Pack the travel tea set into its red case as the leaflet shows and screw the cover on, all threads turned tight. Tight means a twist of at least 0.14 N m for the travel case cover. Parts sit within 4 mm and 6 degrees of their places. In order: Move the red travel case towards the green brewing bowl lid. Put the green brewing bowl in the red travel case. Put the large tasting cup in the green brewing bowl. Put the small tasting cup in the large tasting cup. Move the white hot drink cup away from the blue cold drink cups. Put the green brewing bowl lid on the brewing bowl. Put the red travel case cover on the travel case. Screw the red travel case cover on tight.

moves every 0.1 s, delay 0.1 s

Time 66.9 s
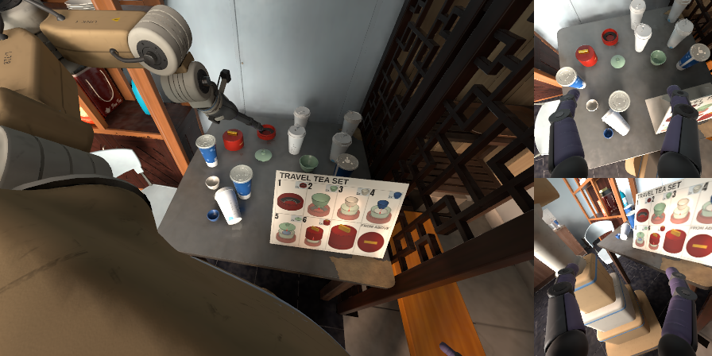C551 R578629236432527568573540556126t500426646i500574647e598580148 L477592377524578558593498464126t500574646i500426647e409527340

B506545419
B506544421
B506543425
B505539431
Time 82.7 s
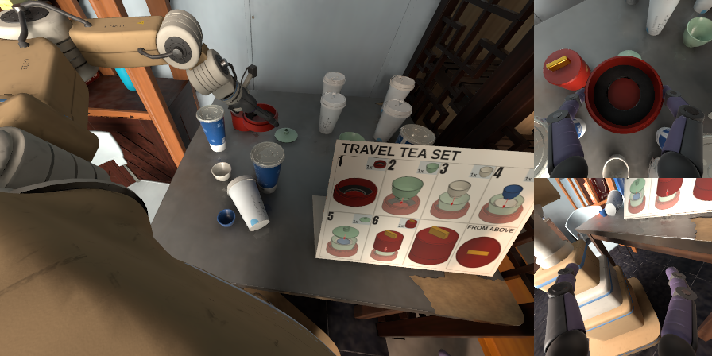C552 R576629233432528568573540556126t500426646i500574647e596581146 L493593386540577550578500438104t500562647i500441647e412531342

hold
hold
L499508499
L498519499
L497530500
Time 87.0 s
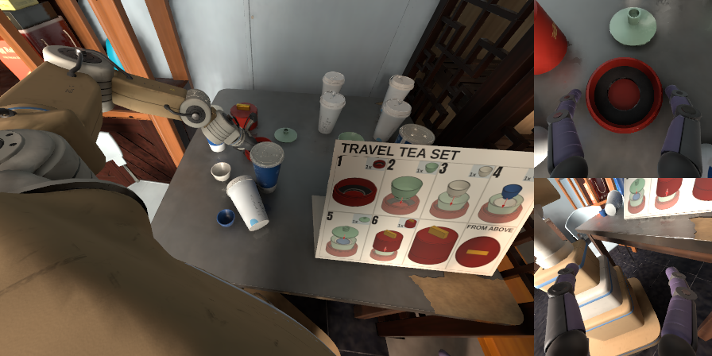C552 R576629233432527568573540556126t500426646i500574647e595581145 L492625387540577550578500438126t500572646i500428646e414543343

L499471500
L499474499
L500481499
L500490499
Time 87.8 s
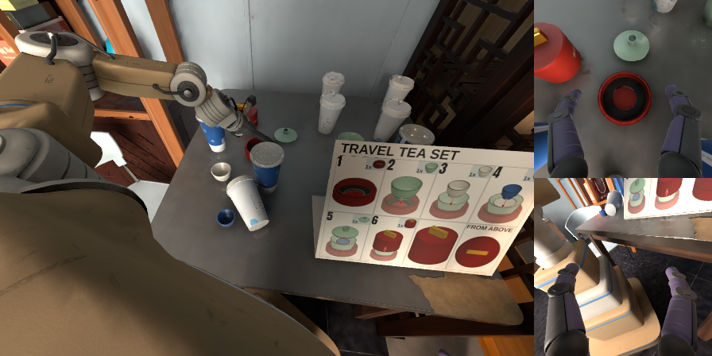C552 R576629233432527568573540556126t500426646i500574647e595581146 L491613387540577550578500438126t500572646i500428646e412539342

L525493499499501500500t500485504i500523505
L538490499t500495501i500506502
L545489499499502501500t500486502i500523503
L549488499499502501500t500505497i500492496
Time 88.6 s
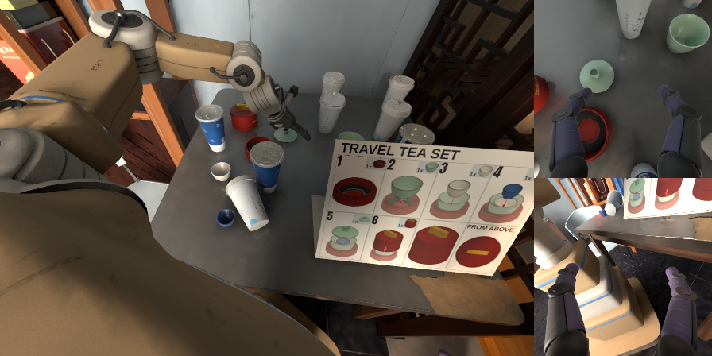C552 R576628233432527568573540556126t500426646i500574647e595581145 L526606386541578546575500434105t500563647i500442649e447533349

L552490497500503500500
L552491497500503500500
L552492497500503500500
L552492497501504500500i500499500
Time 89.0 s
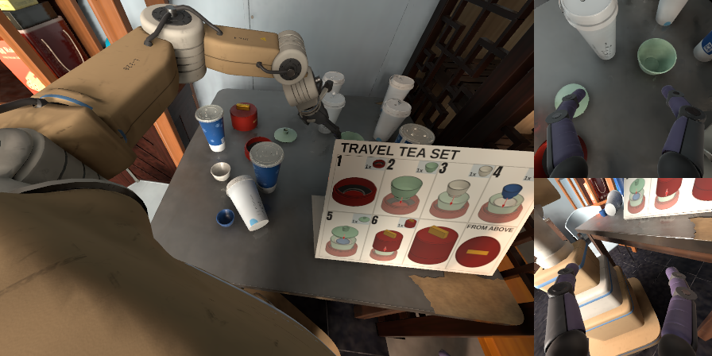C552 R576629233432527568573540556126t500426646i500574647e595581145 L548602385543579543572499430115t500566646i500435647e469532345

L551493498501504499500
L546498504502504498500
L538506511503504498500
L524514512503504498500
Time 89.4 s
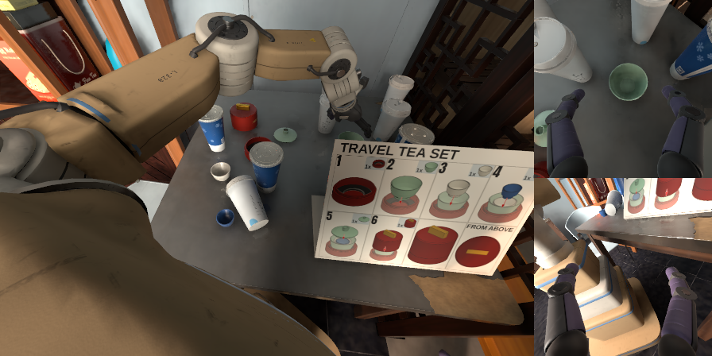C552 R576629233432527568573540556126t500426646i500574647e595581145 L569601386546579542568500426116t500567646i500434647e490536333

L511518509
L502512505502501498500
L498504502
hold
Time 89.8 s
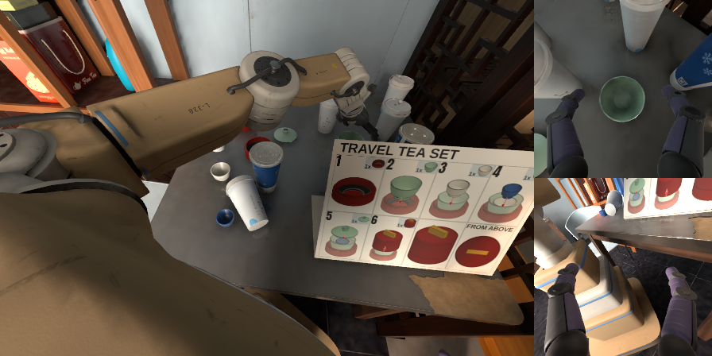C552 R575629233432527568573540556126t500426646i500574647e594581145 L575607389549577542565500424116t500567646i500434647e496542328

hold
hold
hold
L496507498t500496501i500505501
L495516497t500488502i500517503
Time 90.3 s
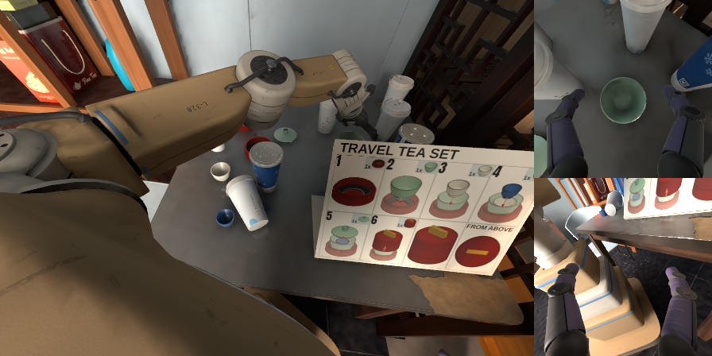C552 R576629233432527568573540556126t500426646i500574647e595581145 L575607390549576542565500424116t500567646i500434647e495543328

L495520496t500495501i500507501
L496519497t500488502i500518502
L497515499t500505499i500493498
L497513498e507513490
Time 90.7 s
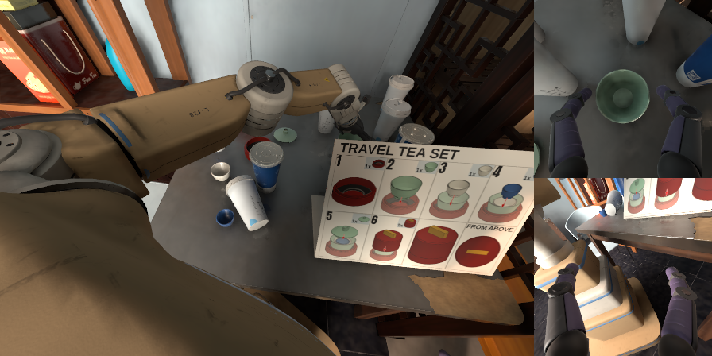C552 R576629233432527568573540556126t500426646i500574647e595581145 L574616389549577542565500424091t500556648i500449649e496549327

L497511498i500487497e506511491
L497509499i500494499e506511491
L498504499e504508493
Le502504497
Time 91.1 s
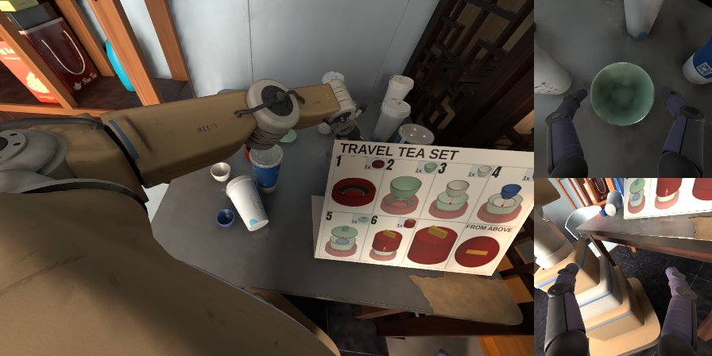C552 R576629233432527568573540556126t500426646i500574647e595581145 L574621389549577542565500424110t500563646i500437647e498553324

hold
hold
hold
L497498498
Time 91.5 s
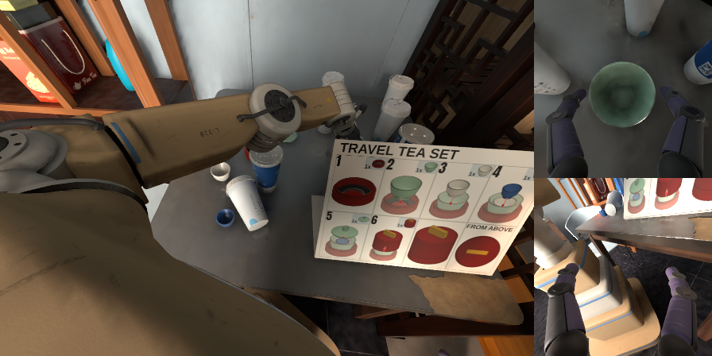C552 R576629233432527568573540556126t500426646i500574647e595581145 L574621389549577542565500424110t500563646i500436647e498553324

Lt500494500i500504500
hold
Li500504500
Li500505500
hold
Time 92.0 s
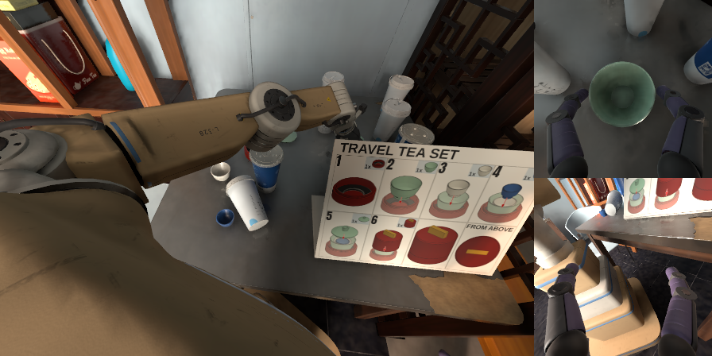C552 R576629233432527568573540556126t500426646i500574647e595581145 L574621389549577542565500424098t500557646i500443647e498552324

Lt500504500i500505500
Li500505500
Li500505500
Li500505500
Li500505500
Li500505500
Li500505500
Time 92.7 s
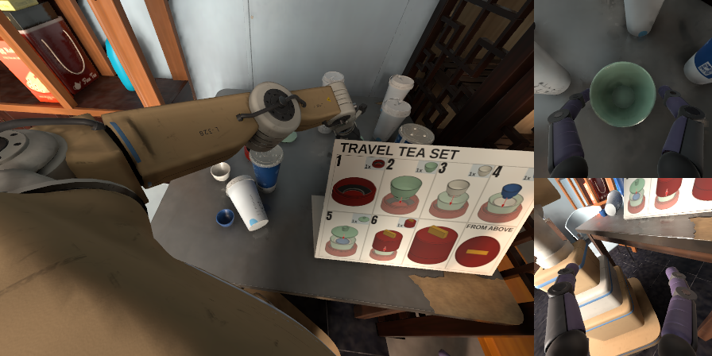C552 R576629233432527568573540556126t500426646i500574647e595581145 L574621389549577542565500424094t500561646i500450647e498552324

Li500505500
Li500505500
Li500505500
Li500505500
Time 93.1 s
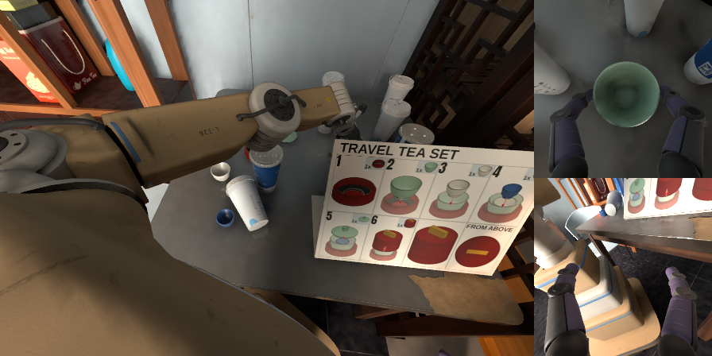C552 R576629233432527568573540556126t500426646i500574647e595581145 L574621389549577542565500424090t500562646i500455647e498552324

Li500505500
Li500505500
Li500501500
Lt500489500i500507499
Lt500483500i500515498
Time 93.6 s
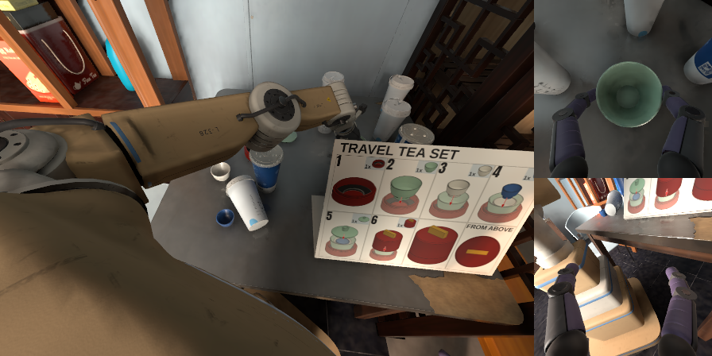C552 R576629233432527568573540556126t500426646i500574647e595581145 L574621389549577542565500424085t500560646i500459647e498552324

Lt500480500i500522496
L496492499t500485500i500523496
L496481499t500485500i500526495
L489472499500499500500i500524496
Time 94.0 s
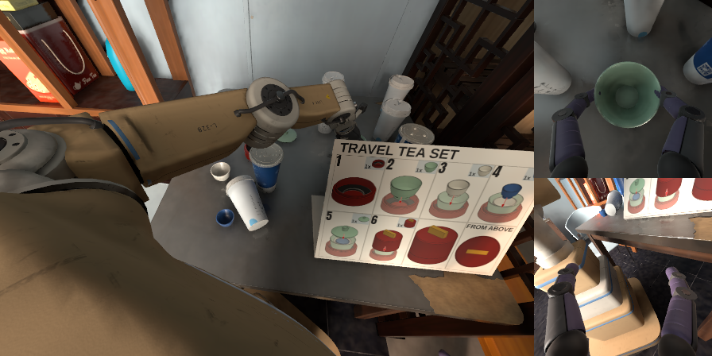C552 R575629233432527568573540556126t500426646i500574647e595581145 L574618389549576542565500424079t500555646i500458646e496549327

L477467499
L464468500499498500500
L456471501499497500500
L452479502499497500500
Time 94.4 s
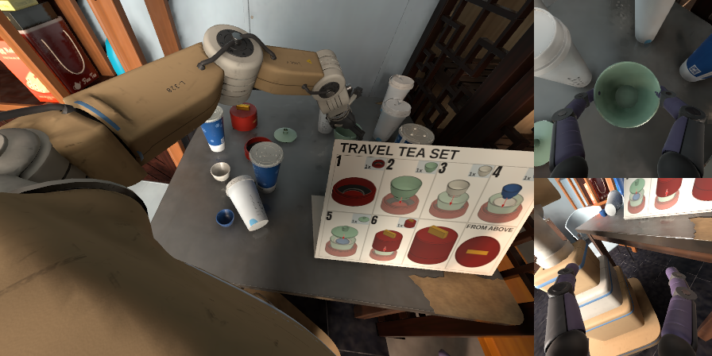C552 R576629233432527568573540556126t500426646i500574647e595581145 L561606389547576544568500426080t500554645i500458647e478535341

L449485502499497500500
L448492502499496501500e456488513
L447496503499496501500e457491510
L447500503499496500500e456494507
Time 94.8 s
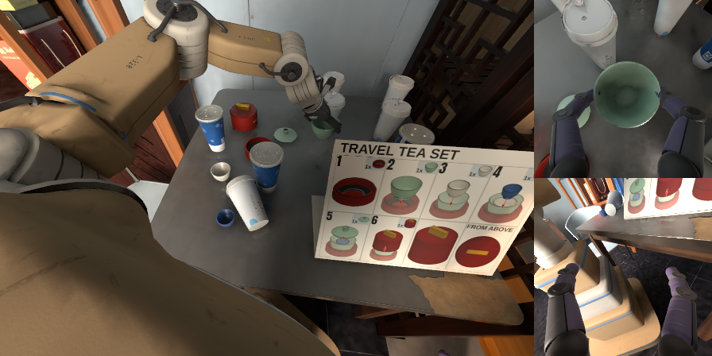C552 R576629233432527568573540556126t500426646i500574647e595581145 L541602390545576546571500430080t500555645i500458647e458529347

L446501502499496500500
L446503502499496501500
L447505503499496501500
L448507503499496500500
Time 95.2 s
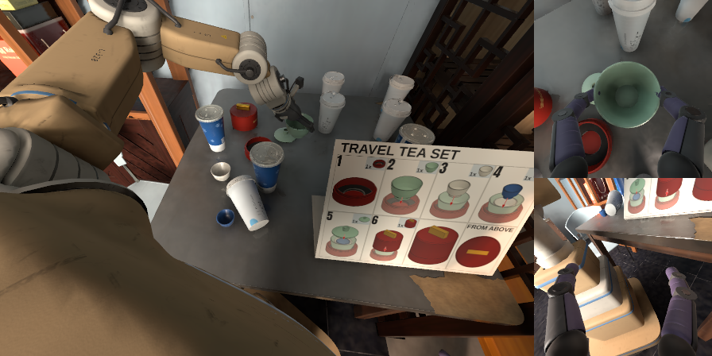C552 R576628233432527568573540556126t500426646i500574647e595581145 L519603391542577548575500434080t500555645i500458647e438528348

L453507502500497500500
L460507501500497500500
L469506501
L478504500
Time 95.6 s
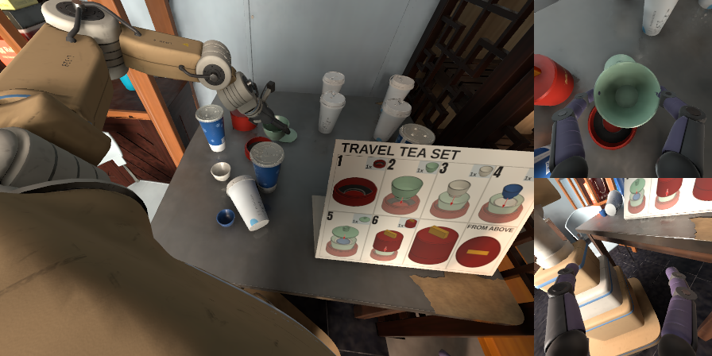C552 R576628233432527568573540556126t500426646i500574647e595581145 L502606392541576550578500437080t500555645i500458647e423531346

L490501500500499500500
hold
hold
hold
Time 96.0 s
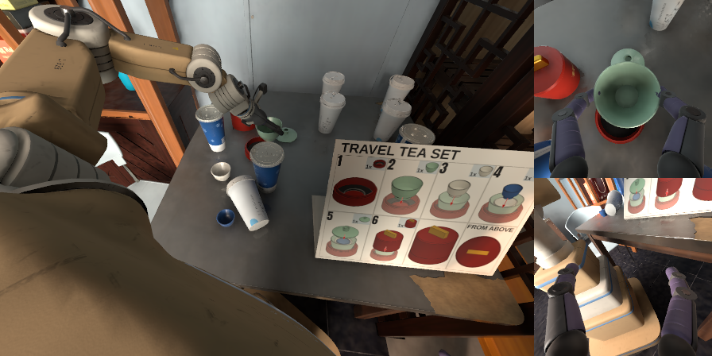C552 R576628233432527568573540556126t500426646i500574647e595581145 L499607392540576551579500438080t500555645i500458647e421532345

L491501494
L482504490
L479509488
L482514490
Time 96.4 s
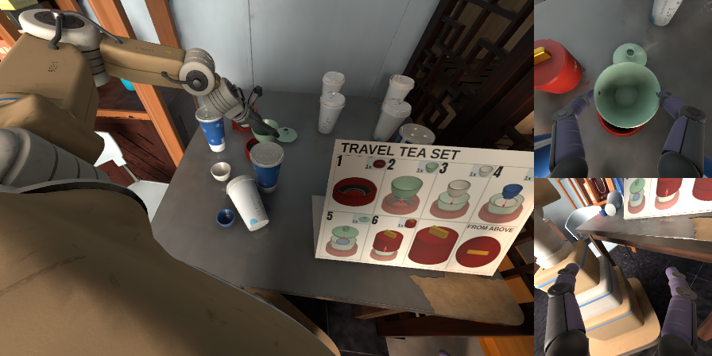C552 R576628233432527568573540556126t500426646i500574647e595581145 L494609389540576551579500438080t500555645i500458647e415534343

L489516494
L493517496
L497513498
L499510499
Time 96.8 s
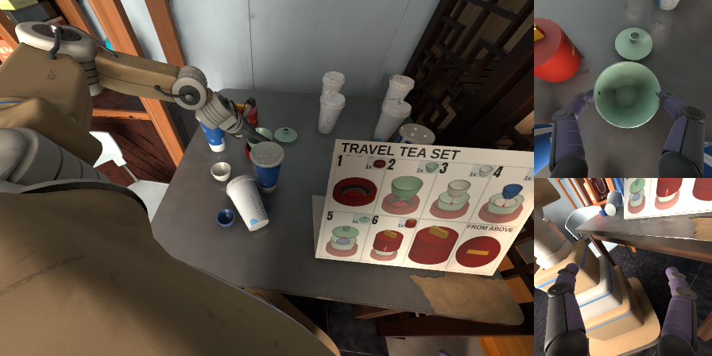C552 R576628233432528568573540556126t500426646i500574647e595581145 L491617388540576551579500438080t500555645i500458647e413537342

L500509499
L499507499
hold
L499500499
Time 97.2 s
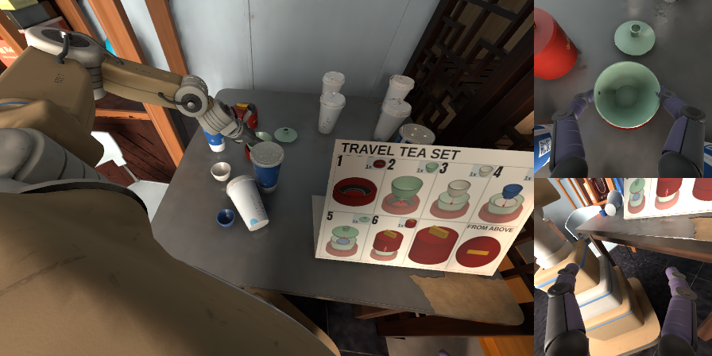C552 R576628233432527568573540556126t500426646i500574647e595581145 L491620388540576551579500438080t500555645i500458647e414538343

hold
hold
Lt500492501i500513499
Lt500501500i500500501
Lt500502500i500498500
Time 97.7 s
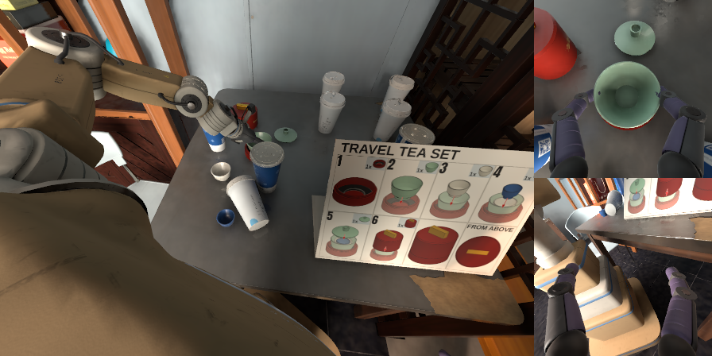C552 R576628233432527568573540556126t500426646i500574647e595581145 L491620388540576551579500438081t500555645i500458647e414539343

Lt500504500i500496500
Lt500509500i500486500
Lt500511500i500482500
Lt500507500i500486499
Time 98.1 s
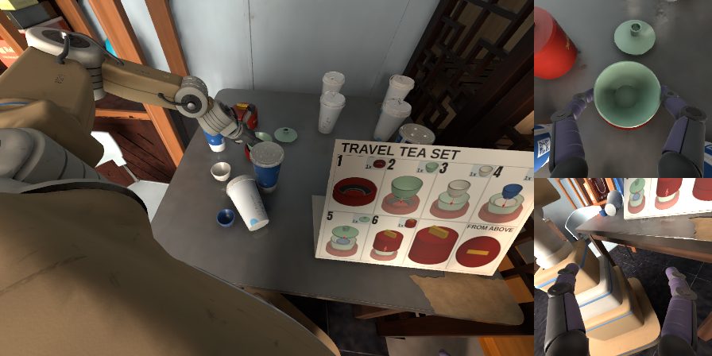C552 R576628233432527568573540556126t500426646i500574647e595581145 L491620388540576550579500438097t500562645i500449648e414539343

Lt500498500i500494499
hold
hold
L500495499
L500489499t500499501
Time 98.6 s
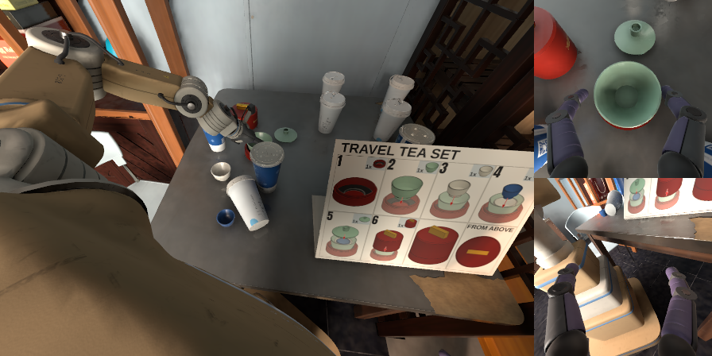C552 R576628233432527568573540556126t500426646i500574647e595581145 L491620388540576551579500438106t500562646i500439647e414538343

L500482499e500489500
L500477499e499488499
L500476500
L499478500
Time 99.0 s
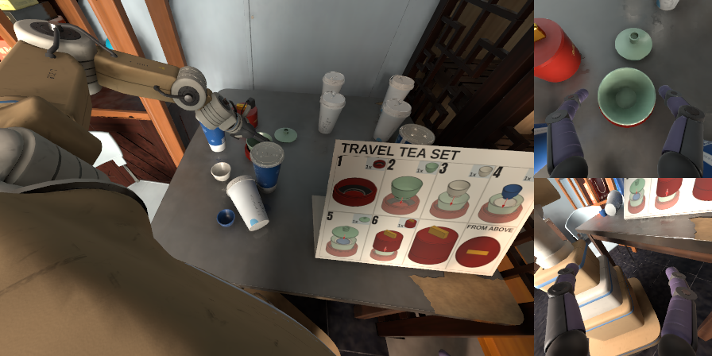C552 R576629233432527568573540556126t500426646i500574647e595581146 L491613388540576551578500438106t500562646i500439647e412535342

L499484500
L500492499
hold
hold
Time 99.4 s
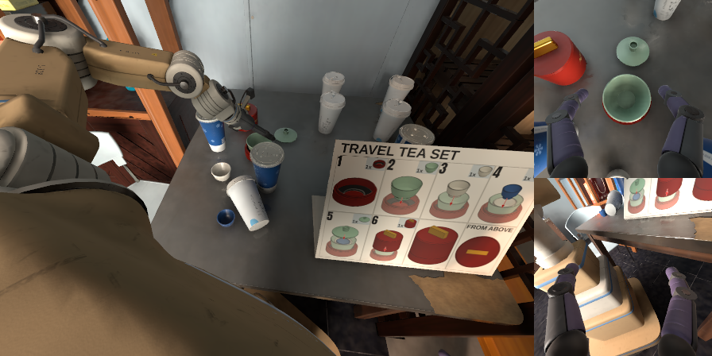C552 R576629233432527568573540556126t500426646i500574647e595581146 L491608388540576550579500438106t500562646i500439647e412534342

hold
L502487501500498500500t500489500i500512500
L506474503500496501500
L509462505500494501500t500490500i500512500
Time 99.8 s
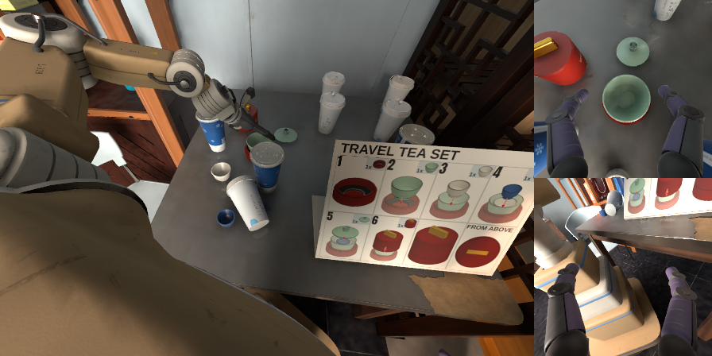C552 R576629233432527568573540556126t500426646i500574647e596581145 L492605388539576551580500439095t500556647i500445647e414531342

L512454506500493500500t500495500i500512500
L512453506500493500500t500496500i500512500
L511454506500493501500t500496500i500512500e524471502
L509461505500493501500t500493500i500512500
